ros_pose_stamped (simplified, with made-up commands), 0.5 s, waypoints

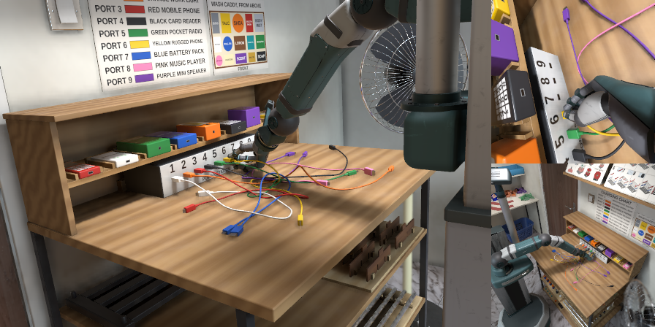R 227 788 826, -20 97 -16, 55 -2 -84, 0, tips 17 41 123, 24 51 124, 5 56 125. Base. Camera -684 9 1117, 75 61 -25, 61 -79 -8
pose: {position: {x: 0.2275, y: 0.7882, z: 0.8265}, orientation: {x: -0.706, y: -0.282, z: -0.116, w: 0.639}}
gripper: {position: 0.0000}
thumb: {thumb_x: 0.0173, thumb_y: 0.0411, thumb_z: 0.1233}
index: {index_x: 0.0240, index_y: 0.0506, index_z: 0.1241}
middle: {middle_x: 0.0052, middle_y: 0.0560, middle_z: 0.1252}
base: {forward: 0.0000, left: 0.0000, turn_left: 0.000}

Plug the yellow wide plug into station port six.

pose: {position: {x: 0.2273, y: 0.7845, z: 0.8261}, orientation: {x: -0.705, y: -0.280, z: -0.121, w: 0.640}}
thumb: {thumb_x: 0.0164, thumb_y: 0.0550, thumb_z: 0.1172}
index: {index_x: 0.0210, index_y: 0.0441, index_z: 0.1211}
middle: {middle_x: 0.0052, middle_y: 0.0444, middle_z: 0.1192}
base: {forward: -0.0003, left: 0.0000, turn_left: 0.000}
